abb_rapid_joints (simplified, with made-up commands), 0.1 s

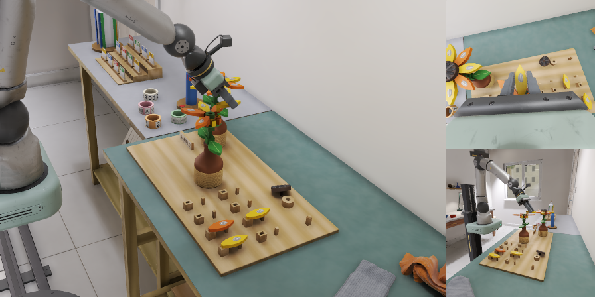R joints 58 13 42 116 -6 16 -7, 569 -162 251, 62 -9 -78, -13 -99 1, 24. Torso joints 468. Base. Camera -49 -1157 816, 44 73 -52, 87 -49 5
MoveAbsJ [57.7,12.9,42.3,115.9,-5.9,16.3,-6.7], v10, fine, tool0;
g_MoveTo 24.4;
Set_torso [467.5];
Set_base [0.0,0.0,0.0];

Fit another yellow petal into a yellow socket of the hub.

MoveAbsJ [55.0,12.7,39.8,116.3,-8.2,15.6,-4.7], v150, fine, tool0;
g_MoveTo 0.0;
